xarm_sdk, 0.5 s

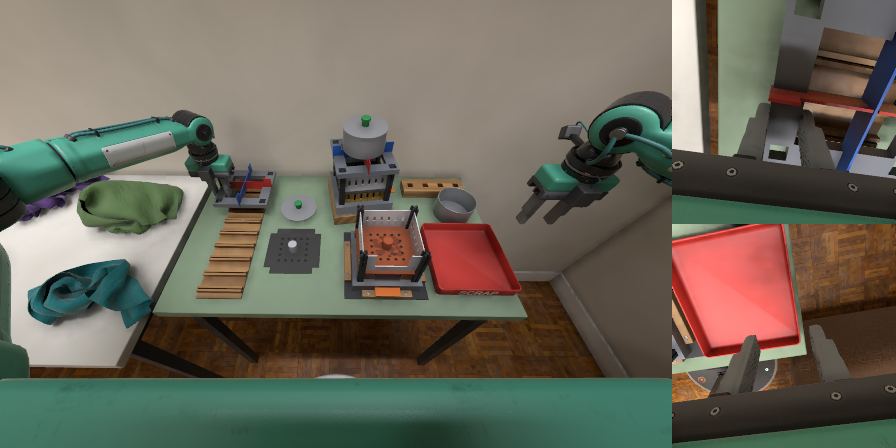R 472 -424 187, 1 0 -100, -1 -100 0, 48. L 692 350 57, 0 1 -100, -2 -100 -1, 27. Base. Head 0 50. Camera 132 -1 575, 64 0 -77, 0 -100 0
right.set_servo_cartesian([471.8, -423.6, 187.0, -179.9, -0.4, -0.6])
right.set_gripper_position(374)
left.set_servo_cartesian([692.0, 349.7, 57.1, -179.4, 0.1, -0.9])
left.set_gripper_position(211)
base.move(0.0, 0.0, 0.0)
head.move(-0.1, 50.1)

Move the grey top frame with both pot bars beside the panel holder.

right.set_servo_cartesian([471.8, -423.9, 186.9, -179.8, -0.4, -0.6])
left.set_servo_cartesian([691.8, 348.5, 56.0, -179.7, -0.1, -0.9])
left.set_gripper_position(2)
base.move(0.1, -0.1, 0.0)
